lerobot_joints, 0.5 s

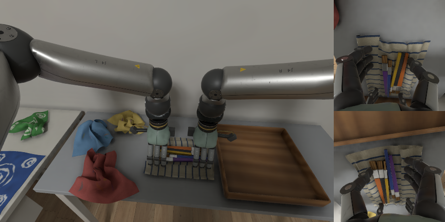R joints 109 21 -113 103 -71 15 -7, 501 -88 31, -3 0 -100, -100 5 3, 73, tips 0 -48 145, 23 42 147, 0 42 147, -23 43 146. L joints 111 17 -116 102 -68 17 -8, 498 67 31, -4 1 -100, 100 -2 -4, 81, tips 0 52 145, 23 -46 147, 0 -46 147, -23 -47 147. Torso joints 616. Base. Camera 140 7 551, 75 7 -66, 9 -100 0
{"right_j1.pos": 108.8, "right_j2.pos": 21.2, "right_j3.pos": -113.4, "right_j4.pos": 102.8, "right_j5.pos": -70.6, "right_j6.pos": 15.1, "right_j7.pos": -7.1, "right_grip.pos": 58, "right_thumb_x.pos": 0.0, "right_thumb_y.pos": -48.2, "right_thumb_z.pos": 144.9, "right_index_x.pos": 23.0, "right_index_y.pos": 42.1, "right_index_z.pos": 146.6, "right_middle_x.pos": 0.0, "right_middle_y.pos": 42.2, "right_middle_z.pos": 146.5, "right_ring_x.pos": -23.0, "right_ring_y.pos": 42.8, "right_ring_z.pos": 146.5, "left_j1.pos": 110.5, "left_j2.pos": 17.3, "left_j3.pos": -115.7, "left_j4.pos": 101.9, "left_j5.pos": -67.8, "left_j6.pos": 17.1, "left_j7.pos": -8.2, "left_grip.pos": 64, "left_thumb_x.pos": 0.0, "left_thumb_y.pos": 52.3, "left_thumb_z.pos": 145.3, "left_index_x.pos": 23.0, "left_index_y.pos": -46.4, "left_index_z.pos": 146.9, "left_middle_x.pos": 0.0, "left_middle_y.pos": -46.3, "left_middle_z.pos": 146.9, "left_ring_x.pos": -23.0, "left_ring_y.pos": -46.8, "left_ring_z.pos": 146.8, "t1.pos": 616.2, "forward.pos": 0.0, "left.pos": 0.0, "turn_left.pos": 0.0}

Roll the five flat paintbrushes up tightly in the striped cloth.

{"right_j1.pos": 108.7, "right_j2.pos": 20.8, "right_j3.pos": -113.7, "right_j4.pos": 101.2, "right_j5.pos": -70.6, "right_j6.pos": 15.6, "right_j7.pos": -8.8, "right_grip.pos": 55, "right_thumb_x.pos": 0.0, "right_thumb_y.pos": -45.1, "right_thumb_z.pos": 144.9, "right_index_x.pos": 23.0, "right_index_y.pos": 40.2, "right_index_z.pos": 146.6, "right_middle_x.pos": 0.0, "right_middle_y.pos": 40.3, "right_middle_z.pos": 146.5, "right_ring_x.pos": -23.0, "right_ring_y.pos": 40.7, "right_ring_z.pos": 146.5, "left_j1.pos": 110.3, "left_j2.pos": 16.8, "left_j3.pos": -116.0, "left_j4.pos": 100.0, "left_j5.pos": -67.8, "left_j6.pos": 17.5, "left_j7.pos": -9.1, "left_grip.pos": 60, "left_thumb_x.pos": 0.0, "left_thumb_y.pos": 49.4, "left_thumb_z.pos": 145.3, "left_index_x.pos": 23.0, "left_index_y.pos": -45.9, "left_index_z.pos": 145.9, "left_middle_x.pos": 0.0, "left_middle_y.pos": -45.3, "left_middle_z.pos": 146.9, "left_ring_x.pos": -23.0, "left_ring_y.pos": -45.8, "left_ring_z.pos": 146.8, "t1.pos": 616.2, "forward.pos": 0.2, "left.pos": 0.0, "turn_left.pos": 0.0}
